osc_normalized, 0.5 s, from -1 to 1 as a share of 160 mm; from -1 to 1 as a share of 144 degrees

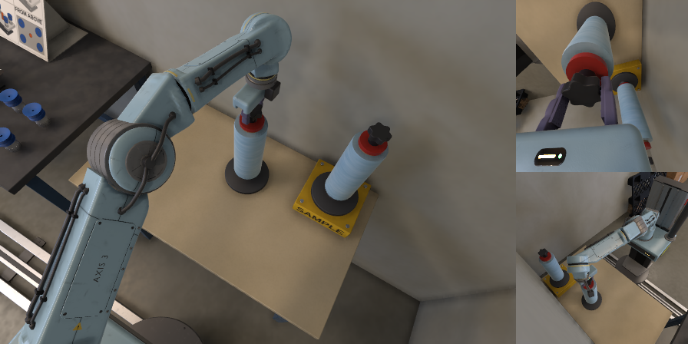R 743 34 1073, 0 0 -100, 100 -8 0, 46. Camera 304 -171 1648, 43 18 -88, 50 -86 7

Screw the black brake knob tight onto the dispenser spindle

[-0.087, -0.115, -0.002, 0.001, -0.002, -0.425, 0.00]
